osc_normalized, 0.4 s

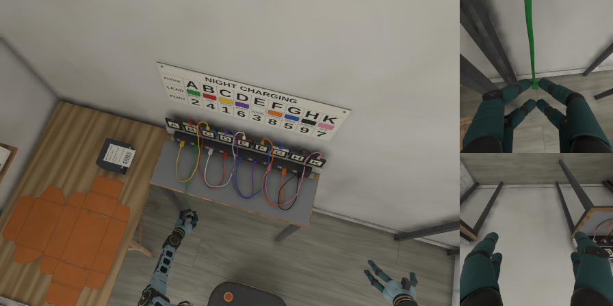R 390 -349 1056, 57 0 -82, 0 100 0, 112, tips 19 -66 131, 19 66 131, -19 66 131, -19 -66 131. L 465 409 490, 76 -10 -64, -13 -99 0, 11, tips 19 11 131, 19 -16 132, -19 -8 131, -19 8 131. Base. Camera 249 139 2227, 32 10 -94, 28 -96 0

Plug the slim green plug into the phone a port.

[0.000, 0.000, 0.000, 0.000, 0.000, 0.000, -1.00, 0.000, 0.000, 0.000, 0.000, 0.000, 0.000, 0.000, 0.000, 0.000, 0.000, 0.000, 0.000, 0.000, 0.000, 0.000, 0.000, 0.000, 0.000, 1.00, 0.000, -0.170, -0.092, 0.000, 0.237, -0.145, 0.000, 0.194, -0.154, 0.000, -0.194, -0.154, 0.000, 0.000, 0.000]
